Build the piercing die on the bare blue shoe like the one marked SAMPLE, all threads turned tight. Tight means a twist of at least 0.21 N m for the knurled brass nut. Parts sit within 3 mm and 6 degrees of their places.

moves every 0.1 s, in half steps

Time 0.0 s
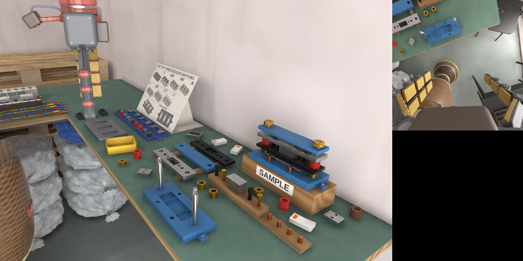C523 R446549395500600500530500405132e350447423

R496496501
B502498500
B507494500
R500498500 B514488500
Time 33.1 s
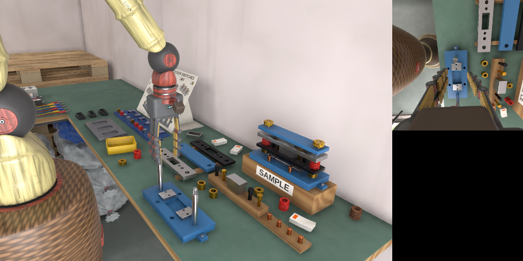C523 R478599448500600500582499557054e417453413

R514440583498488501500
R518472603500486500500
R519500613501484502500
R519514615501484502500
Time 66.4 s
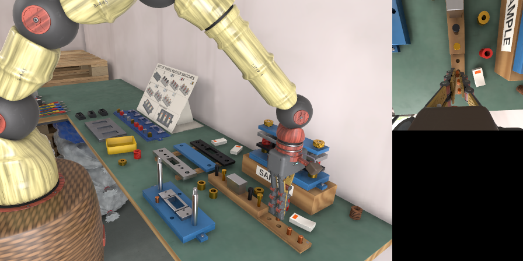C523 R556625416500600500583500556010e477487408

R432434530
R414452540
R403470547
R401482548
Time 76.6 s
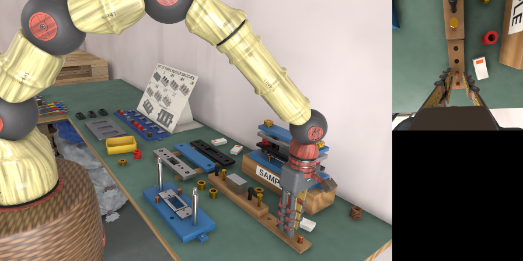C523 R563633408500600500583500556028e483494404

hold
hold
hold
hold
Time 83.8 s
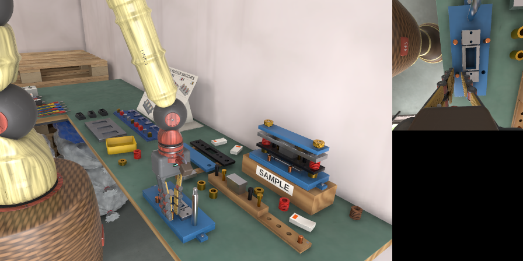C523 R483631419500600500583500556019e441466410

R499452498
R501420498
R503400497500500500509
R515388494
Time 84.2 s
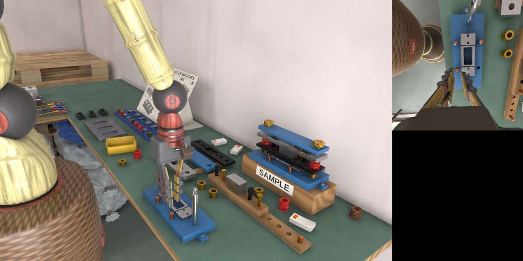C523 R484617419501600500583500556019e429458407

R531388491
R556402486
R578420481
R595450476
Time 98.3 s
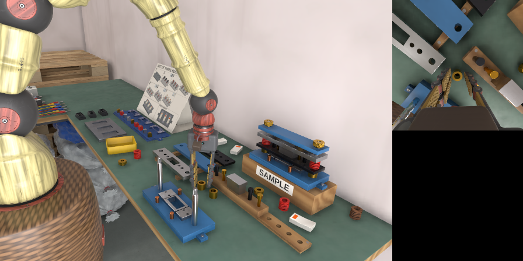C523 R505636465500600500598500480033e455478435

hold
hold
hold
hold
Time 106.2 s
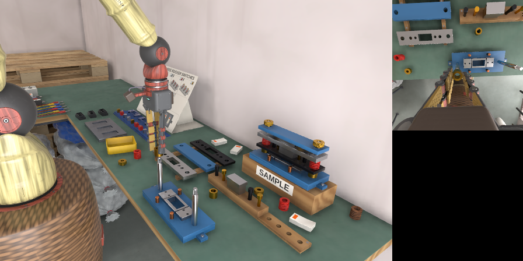C523 R471599454500600500556500417026e413452413

hold
R497496497
hold
hold
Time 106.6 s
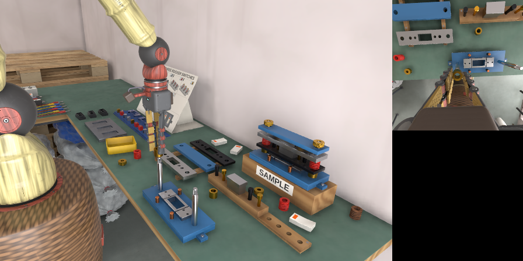C523 R471599454500600500556500417026e412452413

R501500498
R501504498
R499510496
R497514497
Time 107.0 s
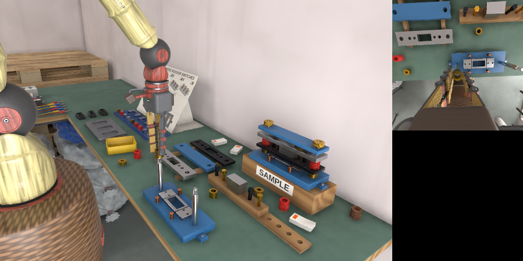C523 R471600454500600500556500417026e414453413

R497516497
R499514498
R499514498
R499516498
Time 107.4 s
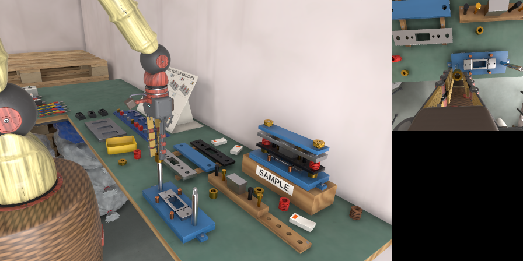C523 R471604454500600500556500417026e416454415

R497518497
R498526499
R497544497
R499560498
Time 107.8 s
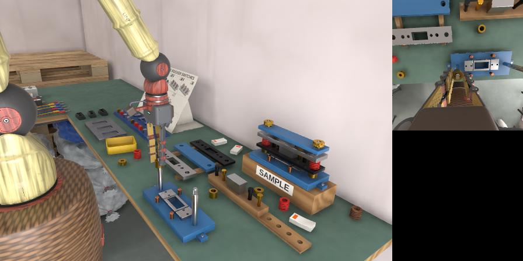C523 R471611454501600500556500417026e420456418

R499568498
R499568498
R497564497
R497552497
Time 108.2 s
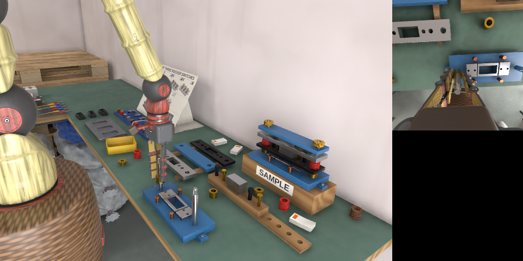C523 R471625454500600500556500417026e430463425

R499536496
R499520498
hold
R498500499
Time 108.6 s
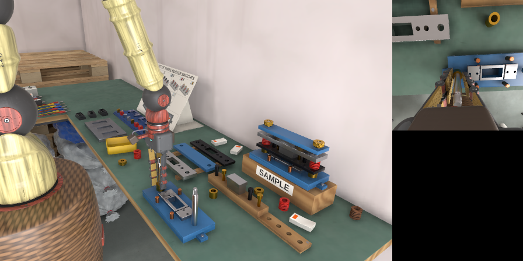C523 R471630454500600500556500417026e434466427

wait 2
R498498499500500500511
hold
R497496497
hold
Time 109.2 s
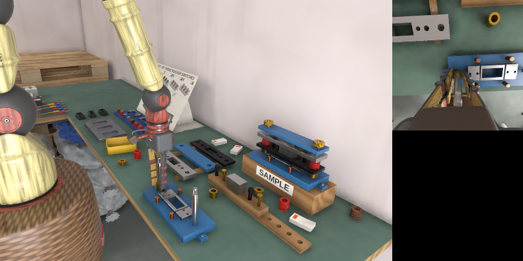C523 R471630454501600500556500417028e434466428

R499496496
hold
hold
hold
hold
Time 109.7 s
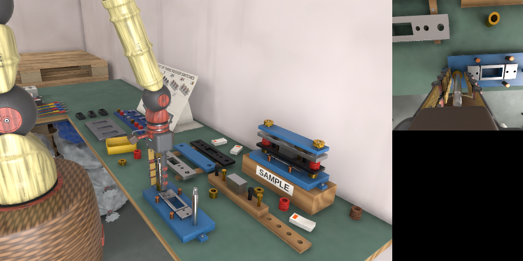C523 R471630454500600500556500417037e434466427

R498478499
R498456499
R499426498
R499406496
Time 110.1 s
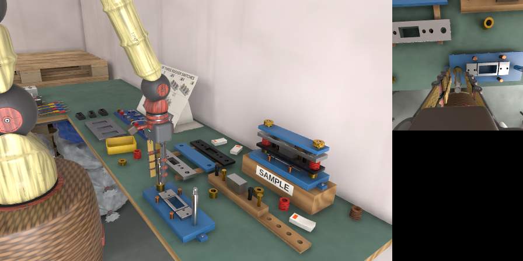C523 R471620454501600500556500417037e428462424

R499392498
R501392498501500502509
R518408497
R537430498
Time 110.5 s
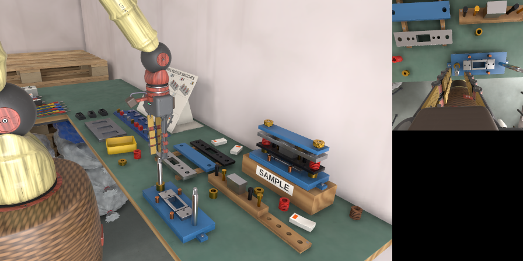C523 R473601454501600501556500417037e415454414

R564468498
R587498498
R601522496498500501500
R603530497
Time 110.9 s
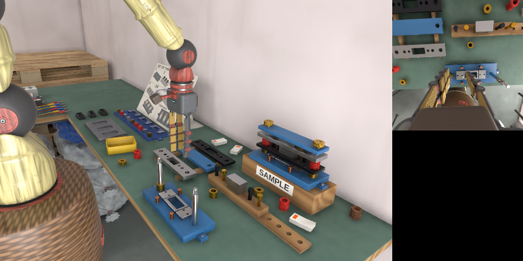C523 R491601454499600500556501417046e425456417

R599540496
R594548495
R582564495
R570576496
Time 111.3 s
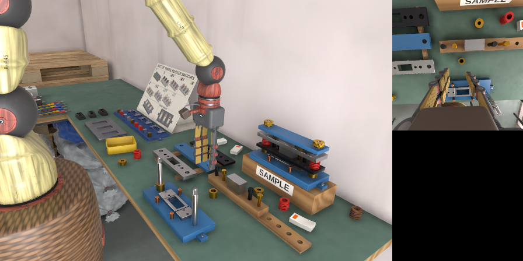C523 R509613454499600500556501417046e443464423

R547580497
R526572497
R508556498
R501536498
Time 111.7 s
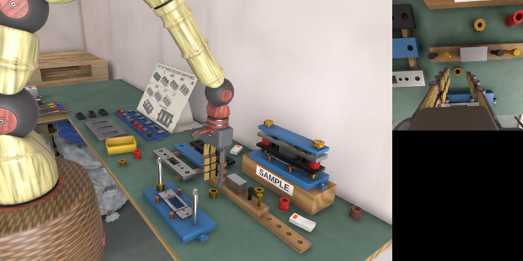C523 R514627454499600500556500417046e455474427

R498516499
hold
hold
R499498498
hold
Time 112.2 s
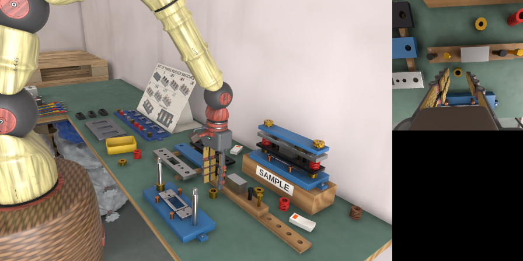C523 R514628454500600500556500417046e456475427

hold
R496514495
R496528493
R496536493
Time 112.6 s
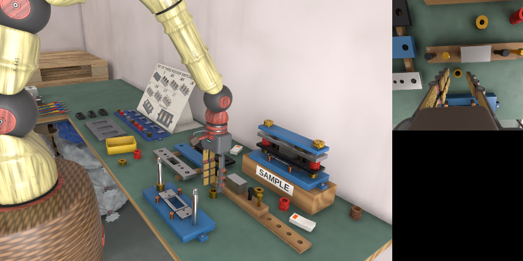C523 R514631453500600500556500417046e457477428

R499530496
R499518498
hold
hold
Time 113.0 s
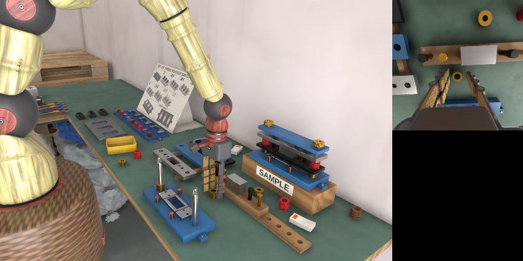C523 R514636453500600500556500417046e460479429

R497496497500500500471
hold
hold
hold
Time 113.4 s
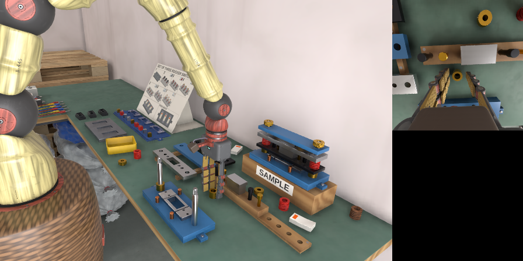C523 R514636453500600500556500417045e460479429

hold
hold
hold
hold
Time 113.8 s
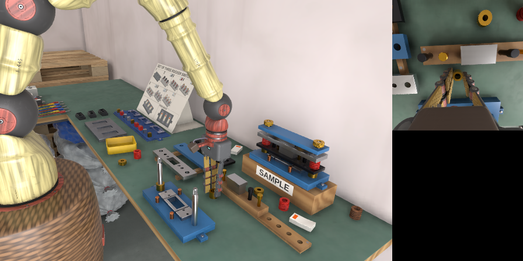C523 R514636453500600500556500417026e460479429

hold
hold
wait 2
R497478497
R496454493
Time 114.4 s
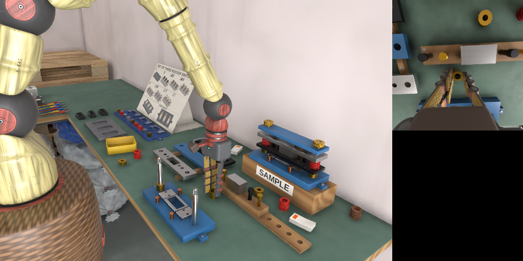C523 R514635453500600500556500417025e459479428

R493424483
R489406470
R483400455
R476404440
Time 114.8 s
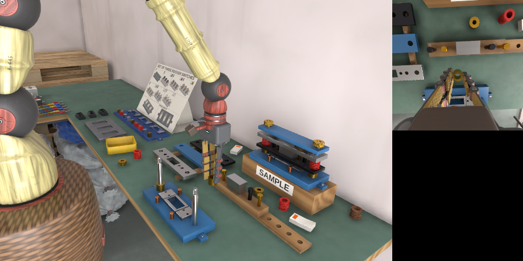C523 R512618448500600500556500417025e449468422

R473414429
R471420421
R468428413
R465432410
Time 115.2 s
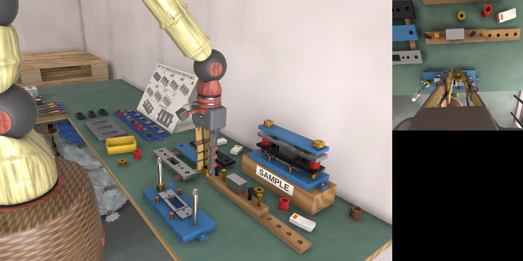C523 R507602433500600501556500417025e435458412

R465444408
R466456412
R472484425
R479508444
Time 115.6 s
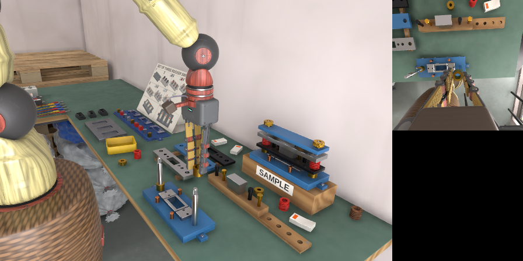C523 R500594416500600501556501417025e424454405

R489526468
R496526487
R497516497
R496504499
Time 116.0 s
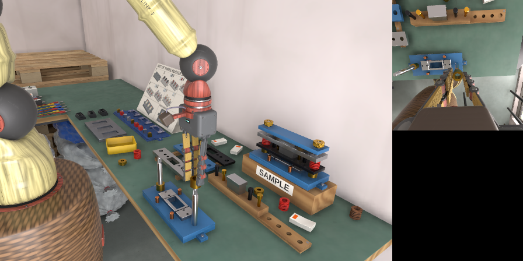C523 R499599412500600500556500417025e426455404

hold
hold
R499496498
hold
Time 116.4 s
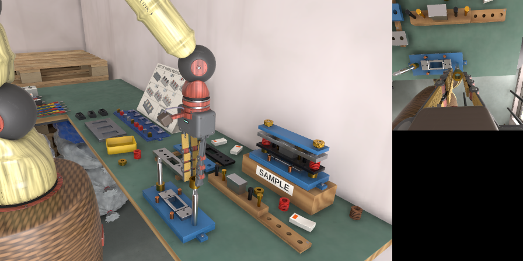C523 R499599412500600500556500417025e426455404

R500500500
R498504501
R496510501
R498514499
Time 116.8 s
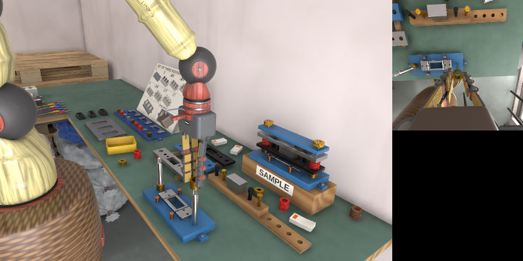C523 R499601413500600500556500417025e427455404

R498516499
R498516499
R498514499
R498516499
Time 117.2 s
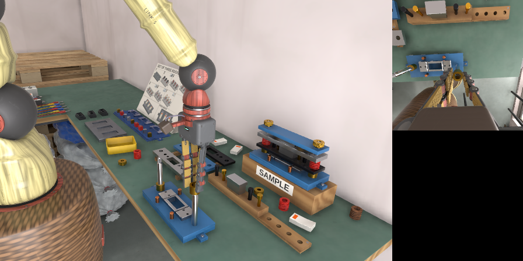C523 R499605413500600500556500417025e430457404

R498516499
R498528499
R497544497
R497560497
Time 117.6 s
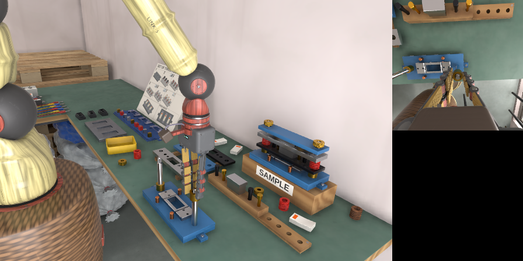C523 R499611413500600500556500417025e434459405

R497568497500500500500
R498570499
R498566499
R498554499
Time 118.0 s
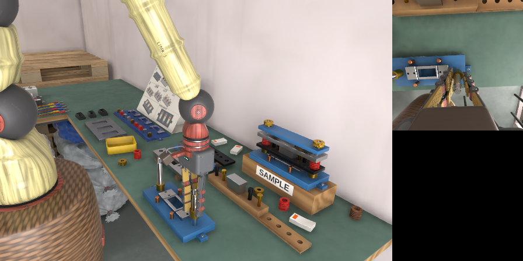C523 R499625413500600500556500417025e444466406

R498538499
R498520499
hold
hold
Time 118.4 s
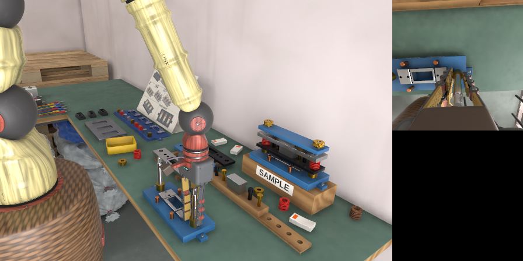C523 R499630413500600500556500417026e448469406

R498500499500500500511
R498498499
hold
hold
hold
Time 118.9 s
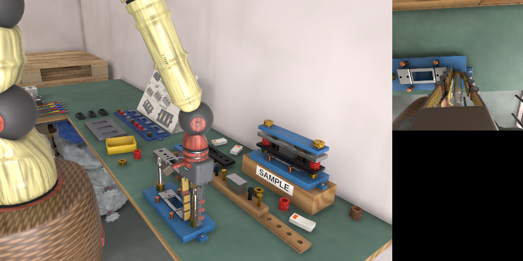C523 R499631413500600500556500417030e448469406

R499496498
hold
hold
hold
R498476499
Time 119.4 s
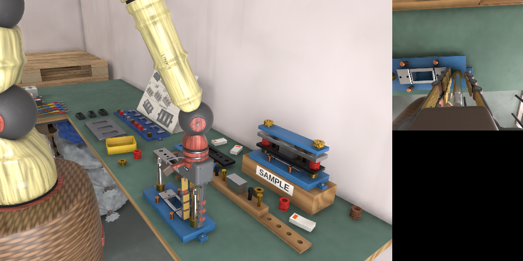C523 R499630413500600500556500417037e448469406

R498454499
R498422499
R496404499
R500388500
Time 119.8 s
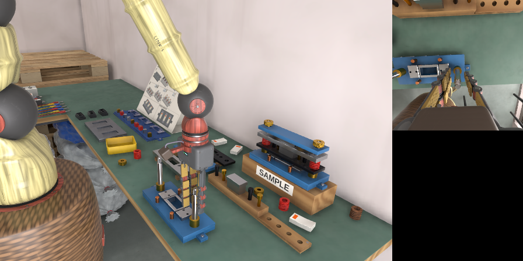C523 R499617413501600500556500417037e438462405

R499388504501498502531
R502406522501490502500
R505430546501482502500
R512466576499470502500
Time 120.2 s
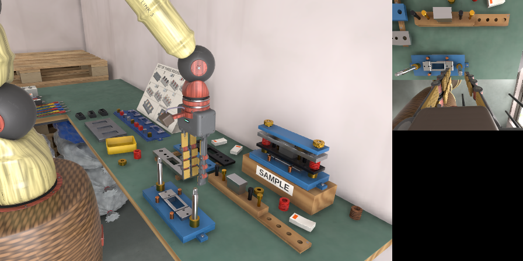C523 R499599417501600500561500421040e426455405

R516494597498462501500
R515514610500456500500
R516518612502454499500
R514518611502454501500
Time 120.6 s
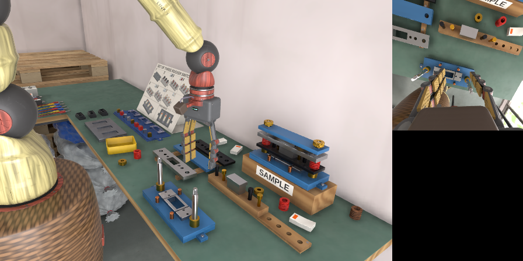C523 R503600438500600499581499441068e431457413

R514518611502456501500
R515520610502456499500
R515520610504454499500
R515520610504454499500
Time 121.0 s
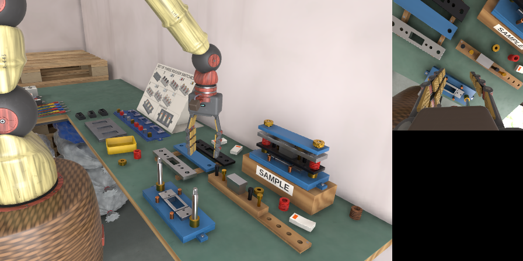C523 R506604461500600499595500469068e439462424

R517518610502454499500
R517518610502456499500
R518520611502456499500
R515520610502456499500
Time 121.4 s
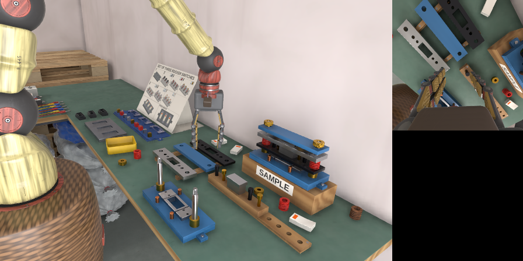C523 R509608483500600499600500500068e446469437

R515522610502454499500
R515522608504454499500
R514528606504456499500
R516532604504458499500
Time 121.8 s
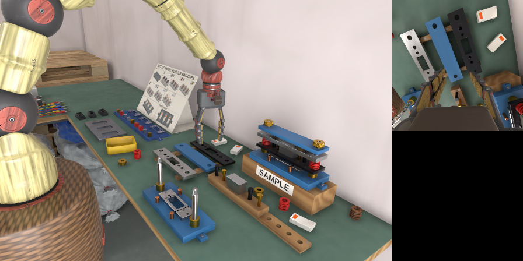C523 R513614506500600499595500531068e451479450

R515540600502460499500
R514548583502466499500
R510550562502474499500
R505544532502484499500
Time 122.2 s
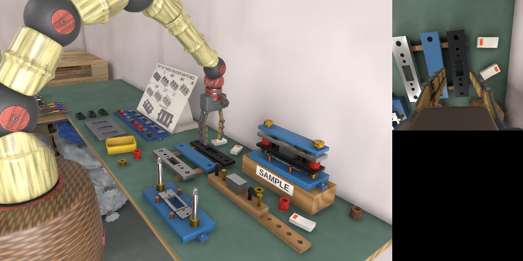C523 R515623524499600499585501553068e456491462

R501534512
R500516500
R497504497
R499496496502500499500
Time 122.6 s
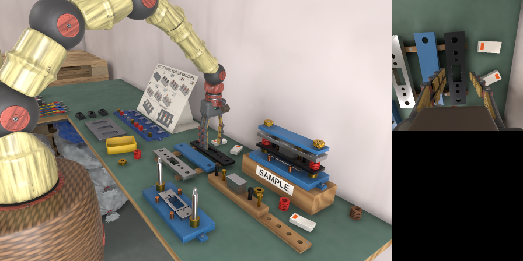C523 R516628526500600500583501555068e457495464

hold
hold
R496514493
R495530489
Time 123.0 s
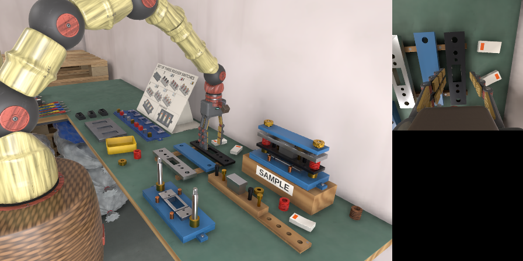C523 R516629525500600500583500555068e457495464

R495538489500498500500
R499530496
R499516498
hold
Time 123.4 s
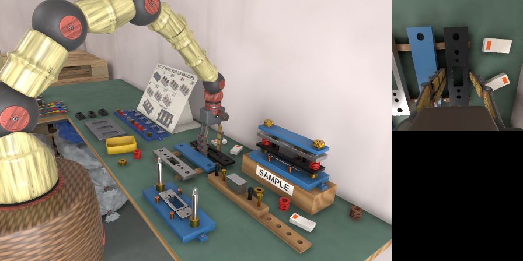C523 R515636524500600500583501556068e459499466

hold
R497494497502500499476
hold
hold
